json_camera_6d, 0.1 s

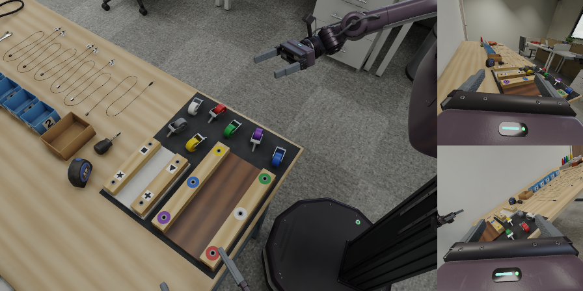R 141 -228 911, -90 40 -16, -37 -53 76, 110. L -44 235 593, -51 -69 51, 86 -46 23, 110. Camera 817, 0 -53 -85
{"right": {"position": [0.141, -0.228, 0.911], "rotation": [-0.217, -0.746, -0.629, -0.368, -0.535, 0.761], "gripper": 0.110}, "left": {"position": [-0.044, 0.235, 0.593], "rotation": [-0.074, -0.559, -0.826, 0.859, -0.457, 0.232], "gripper": 0.110}}

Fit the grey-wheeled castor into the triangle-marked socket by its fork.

{"right": {"position": [0.141, -0.219, 0.927], "rotation": [-0.216, -0.746, -0.629, -0.368, -0.535, 0.761], "gripper": 0.110}, "left": {"position": [-0.045, 0.245, 0.609], "rotation": [-0.073, -0.560, -0.825, 0.859, -0.456, 0.233], "gripper": 0.110}}
